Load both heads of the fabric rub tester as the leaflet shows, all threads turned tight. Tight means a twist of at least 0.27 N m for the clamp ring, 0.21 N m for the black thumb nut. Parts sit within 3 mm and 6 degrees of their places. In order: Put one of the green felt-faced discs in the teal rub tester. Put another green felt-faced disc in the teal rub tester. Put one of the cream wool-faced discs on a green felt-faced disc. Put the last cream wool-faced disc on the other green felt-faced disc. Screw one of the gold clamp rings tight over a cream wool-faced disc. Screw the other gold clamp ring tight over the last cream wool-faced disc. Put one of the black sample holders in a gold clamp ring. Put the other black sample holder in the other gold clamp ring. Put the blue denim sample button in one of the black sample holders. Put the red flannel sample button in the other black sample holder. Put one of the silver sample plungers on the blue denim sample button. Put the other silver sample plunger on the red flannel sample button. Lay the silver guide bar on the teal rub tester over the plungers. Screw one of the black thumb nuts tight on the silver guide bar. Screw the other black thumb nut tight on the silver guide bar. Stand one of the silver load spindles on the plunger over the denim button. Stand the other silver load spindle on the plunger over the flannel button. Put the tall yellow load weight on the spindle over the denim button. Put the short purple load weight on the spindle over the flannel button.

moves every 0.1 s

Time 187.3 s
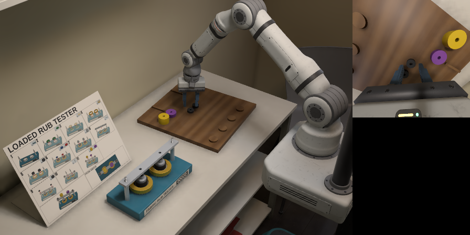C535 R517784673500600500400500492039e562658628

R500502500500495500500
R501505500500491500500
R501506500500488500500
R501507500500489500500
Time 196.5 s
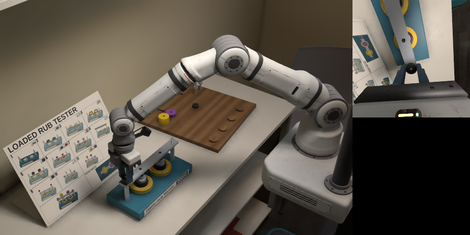C535 R461764536500600500561500421029e539658551

R500500499500535501500
R500500499500514501500
hold
hold
R500500500500500500510
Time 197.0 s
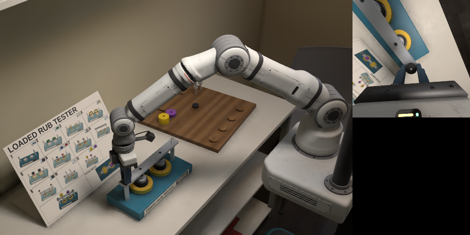C535 R461764536500600500543500410029e539658551

R500500500500500500508
hold
R500500500
R500500500500496500500
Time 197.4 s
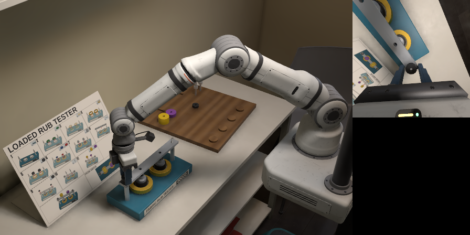C535 R461764536500600500543500410037e539658551

R500500500500478500500
R500500500500458500500
R500499500500447500500
R500499500500445500500
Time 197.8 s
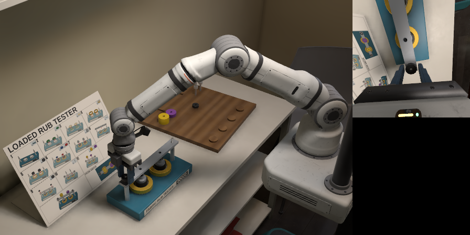C535 R461764536500600500580500440037e539658551

R500500500500445500500
R500500500500445500500
R500500500501445500500
R500499500501445500500
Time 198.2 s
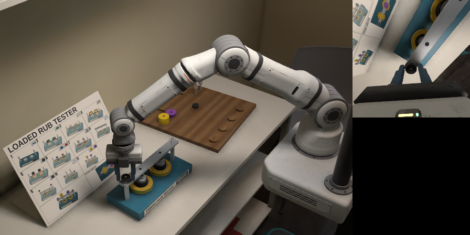C535 R461764536500600500599500514037e539658552

R500499499500444500500
R500500500500444500500
R500500500500445500500
R500500500501445499500
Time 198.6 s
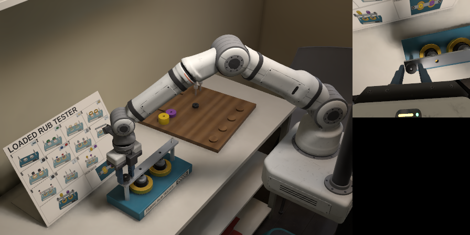C535 R461764536500600500560500580037e539658552

R500499500501445499500
R500500500500445500500
R500500500500445500500
R500500500500445500500
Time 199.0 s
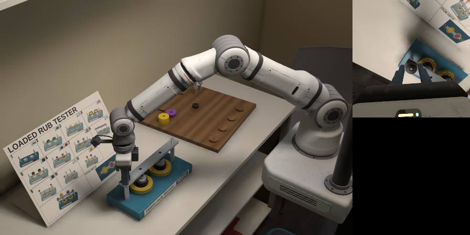C535 R461764536500600500486500599037e539658552

R500500500501445500500
R500500500501445500500
R501499500500444500500
R500499500500444500500
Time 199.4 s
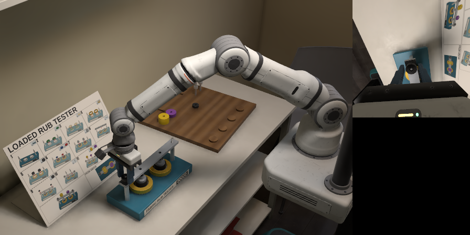C535 R461764536500600500426500567037e539658551

R500500500500445500500
R500500500501445500500
R500500500501445500500
R500499500500445500500
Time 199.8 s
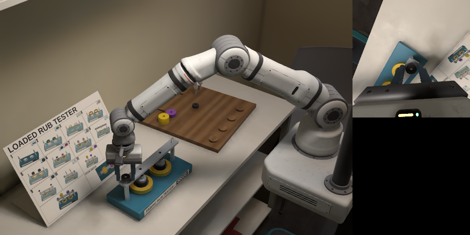C535 R461764536500600500401500485037e539658551

R500499500500445500500
R500500500501445500500
R500500500501445500500
R500500500500448500500
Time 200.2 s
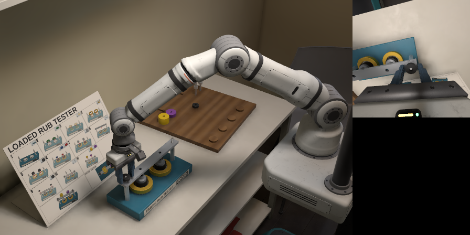C535 R461764536500600500440500420037e539658551

R500500500500466500500
hold
hold
R500499500500500500480
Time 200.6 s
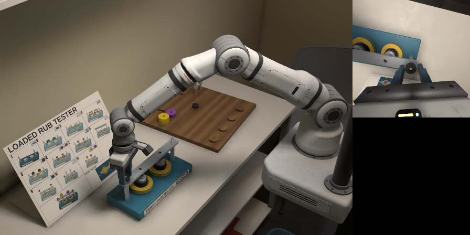C535 R461764536500600500466500406037e539658551

hold
hold
hold
hold
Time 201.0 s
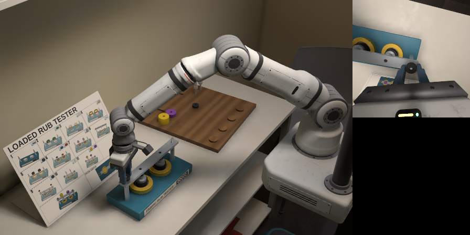C535 R461764536500600500467500406029e539658551

hold
R500500499500504500500
R500500499500522500500
R500500499500542500500
R500500499499554500500
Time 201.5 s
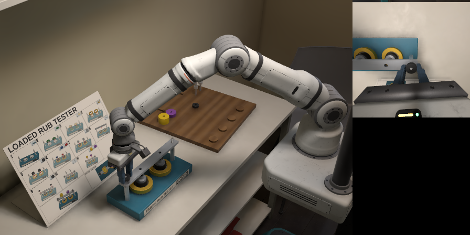C535 R461764536500600500449500414029e539658551

R500500499499556500500
R500500499499556500500
R500500499499556501500
R500500499500557501500
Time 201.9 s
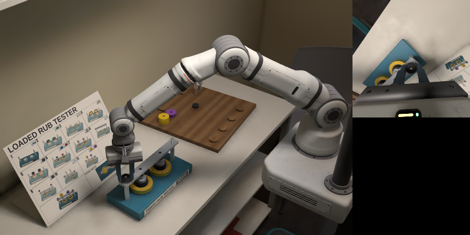C535 R461764536500600500403500475029e539658551

R500500499500557501500
R500500499499556501500
R500500499499556501500
R500500499499556501500
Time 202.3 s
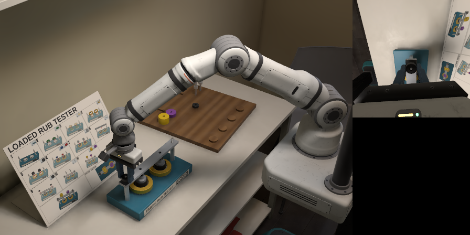C535 R461764536500600500420500560029e539658551

R500500499500556500500
R500500499500556500500
R500500499500556501500
R500500499500556501500
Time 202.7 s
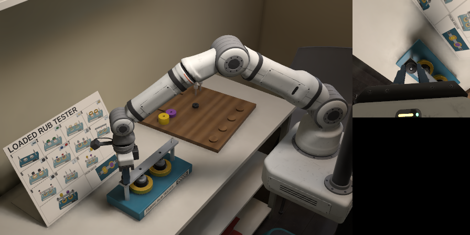C535 R461764536500600500487500599029e539658551

R500500500499556501500
R500500500499556500500
R500500500500556500500
R500500500500556501500
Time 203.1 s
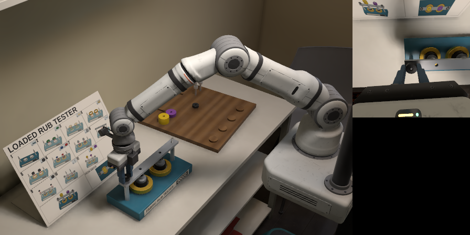C535 R461764536500600500562500579029e539658551

R500500500499556501500
R500500500499556501500
R500500500499556501500
R500500500500556501500
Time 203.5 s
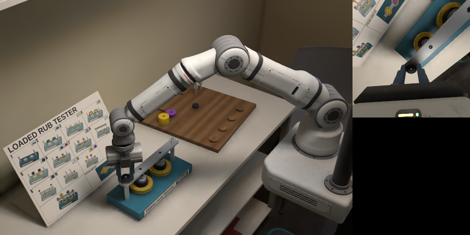C535 R461764536500600500599500511029e539658551

R500500500500556501500
R500500500500556501500
R500500500500555501500
R500500500500555501500
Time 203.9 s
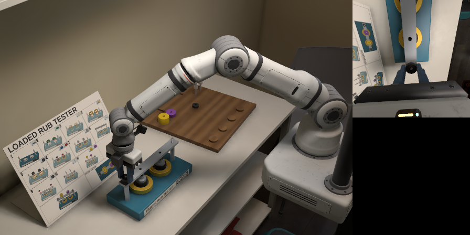C535 R461764536501600500578500437029e539658551

R500500500500552501500
R500500500500534501500
R500500500500514501500
hold
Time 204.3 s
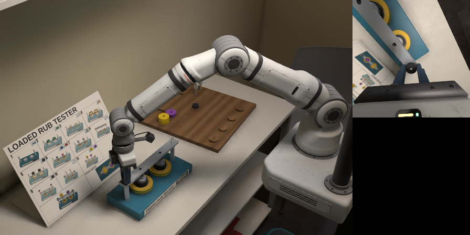C535 R461764536500600500538500408029e539658551

hold
R500500500500500500510
R500500500500500500508
hold
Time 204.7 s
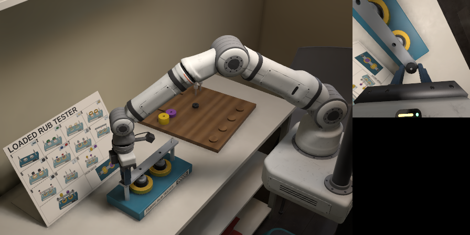C535 R461764536500600500538500407037e539658552

hold
R500500500500496500500
R500500500500478500500
R500500500500458500500
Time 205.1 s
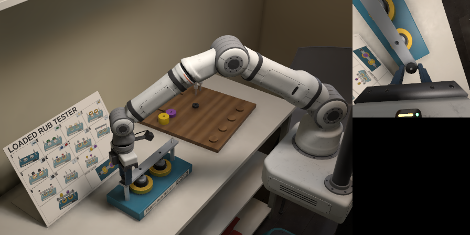C535 R461764536500600500556500417037e539658552

R500499500500447500500
R500499500500445500500
R500500500501445500500
R500500500501445500500
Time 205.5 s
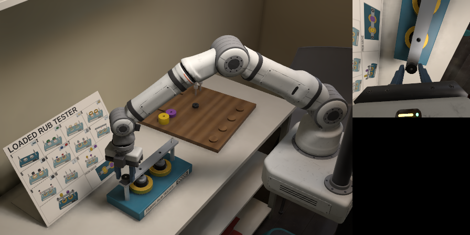C535 R461764536500600500598500480037e539658551

R501500499500445500500
R500499500500445500500
R500500500500445500500
R500500500500445500500
